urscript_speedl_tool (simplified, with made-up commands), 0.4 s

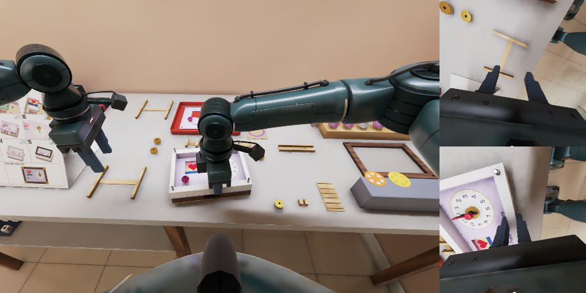R -6 408 277, 0 100 0, 12 0 -99, 15. L -277 327 301, 0 100 0, 12 0 -99, 50. Base. Head 0 44. Camera 457, 0 69 72, 100 0 0

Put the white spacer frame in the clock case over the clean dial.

right: speedl(in_tool([0.000, 0.000, 0.000, -0.01, 0.00, 0.00]), a=5)
right: rq_move(190)
left: speedl(in_tool([0.000, 0.000, 0.000, 0.00, 0.00, 0.00]), a=5)
left: rq_move(139)
set_base([0.000, 0.000, 0.000])
set_head([0.00, 0.00])
